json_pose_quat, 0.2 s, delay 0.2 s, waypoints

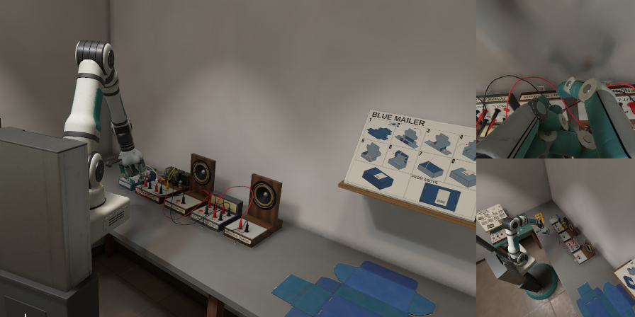R 523 115 177, 17 -18 -97, 98 16 14, 27, tips 0 24 110, 15 -5 147, -16 -19 81, -10 13 146, -15 -5 147. Base. Camera -752 -747 787, 91 29 -30, 33 -94 9
{"arm": {"position": [0.523, 0.115, 0.177], "rotation": [0.123, 0.648, 0.752, -0.011], "gripper": 0.027, "thumb": [0.000, 0.024, 0.110], "index": [0.015, -0.005, 0.147], "middle": [-0.016, -0.019, 0.081], "ring": [-0.010, 0.013, 0.146], "little": [-0.015, -0.005, 0.147]}, "base": [0.000, 0.000, 0.000]}

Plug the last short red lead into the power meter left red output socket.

{"arm": {"position": [0.524, 0.115, 0.177], "gripper": 0.028, "thumb": [0.000, 0.028, 0.100], "index": [0.015, -0.005, 0.146], "middle": [-0.012, -0.017, 0.094], "ring": [-0.010, 0.014, 0.146]}, "base": [0.017, 0.108, 0.000]}
